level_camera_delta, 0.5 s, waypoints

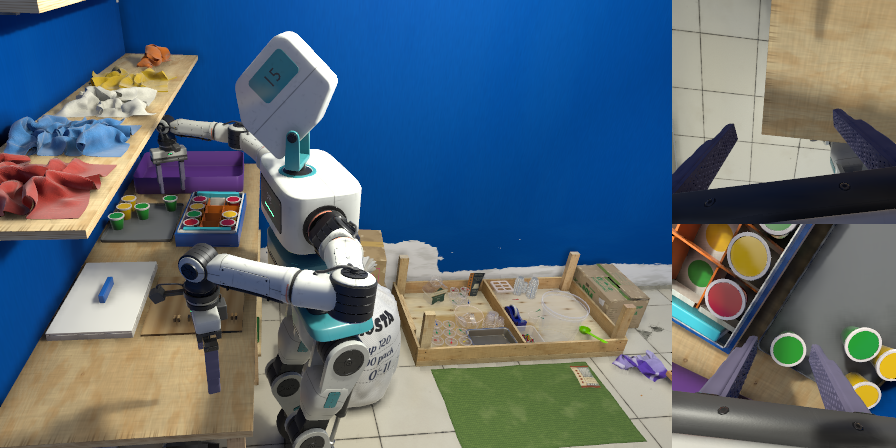R -606 850 1836, 0 100 1, -86 0 -51, 69. L -237 794 822, 0 100 0, -37 0 93, 128. Base. Camera 956, 2 47 88, 100 -5 0

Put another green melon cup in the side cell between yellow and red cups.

R480522511499507500500 L500500500500500500500 B500500500
